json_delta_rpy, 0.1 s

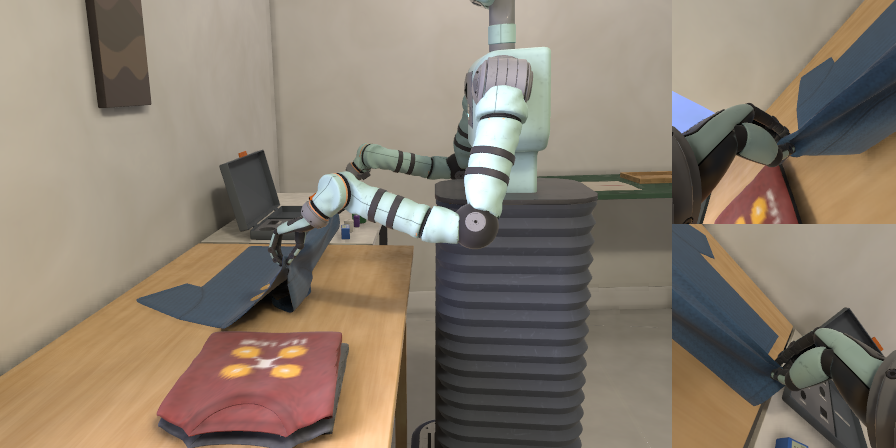R 485 -315 151, 17 0 -99, 99 0 17, 2, tips 13 34 103, 18 48 105, 3 48 105. L 486 307 151, 16 0 -99, -99 0 -16, 0, tips 13 -37 102, 18 -50 104, 3 -50 104. Base. Camera 169 1519 517, 16 -96 -22, -99 -16 -3

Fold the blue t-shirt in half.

{"right": {"position": {"x": -8.3, "y": -0.2, "z": -9.2}, "rotation": {"roll": 0.0, "pitch": -0.7, "yaw": -0.1}, "grip": 0.00}, "left": {"position": {"x": -8.8, "y": 0.2, "z": -8.8}, "rotation": {"roll": 0.0, "pitch": -0.6, "yaw": 0.0}}}
